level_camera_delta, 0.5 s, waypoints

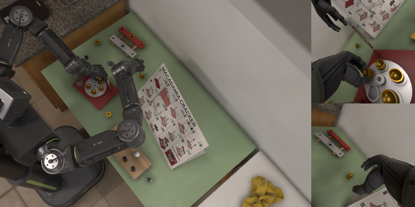R -40 1396 652, -1 100 0, 62 0 78, 54, tips 13 6 104, 20 73 106, 5 73 105, -9 34 56, -18 32 50. L -216 1495 642, 0 100 -1, -98 0 -20, 17, tips 11 -22 104, 20 -53 105, 6 -50 106, -9 -35 47, -18 -35 43. Base. Camera 1550, 4 94 33, 100 -4 0

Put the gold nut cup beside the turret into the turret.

R500500500500500500501t500500500i500500500m500500500r500500499l500500500 L500504500500500500485t503485496i499508497m499508496r500499500l500500500 B500500500
